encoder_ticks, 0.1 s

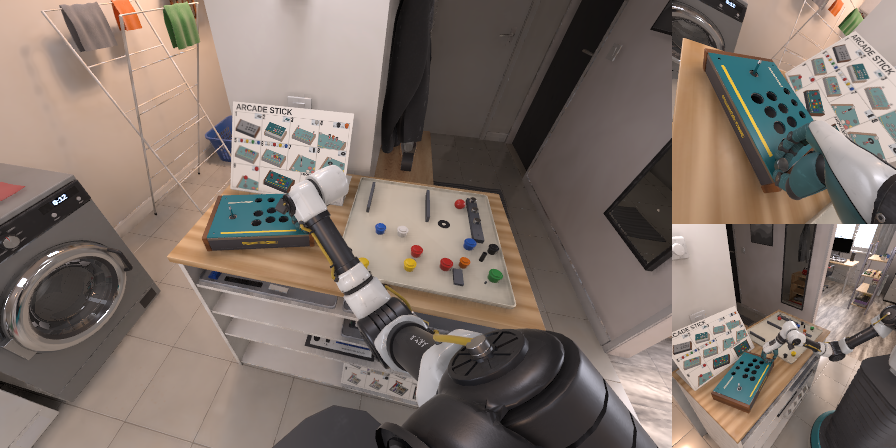R joints 28 17 97 15 -86 5, 562 -330 75, 0 1 -100, 100 -5 0, 13, tips 14 33 123, 24 60 125, 7 62 125, -9 40 61, -21 39 55. Torso joints 364. Base. Head -38 42. Camera 71 -56 610, 57 -45 -69, -61 -79 1
2369,2242,3152,2221,1065,2102,13,14,33,123,24,60,125,7,62,125,-9,40,61,-21,39,55,364,0,0,2048,1617,2526

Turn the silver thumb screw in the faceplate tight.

2391,2136,3110,1933,1033,2343,0,17,47,119,23,53,122,6,52,121,-10,40,58,-21,39,53,364,0,0,2048,1617,2526
